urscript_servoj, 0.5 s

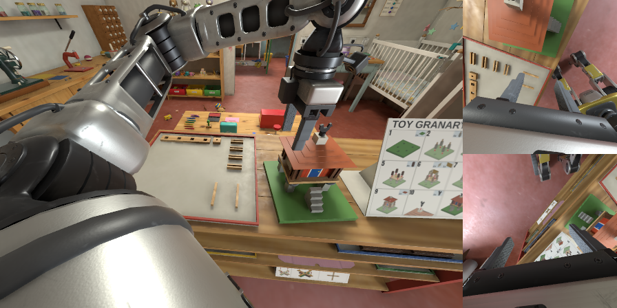R joints 152 47 -119 107 -47 98 -127, 343 -212 385, 0 0 -100, 0 100 0, 110. L joints 108 42 -85 109 -72 101 25, 391 148 281, 0 0 -100, -69 -72 0, 60. Torso joints 379. Base. Head 43 43. Camera 100 57 478, 53 50 -68, 69 -73 0
servoj([2.6563, 0.8190, -2.0811, 1.8720, -0.8185, 1.7128, -2.2245]) # right
rq_move(0) # right
servoj([1.8830, 0.7276, -1.4869, 1.8950, -1.2494, 1.7644, 0.4449]) # left
rq_move(116) # left
set_torso([0.379])
set_base([0.000, 0.000, 0.0000])
set_head([0.7556, 0.7496])

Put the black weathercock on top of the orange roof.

halt
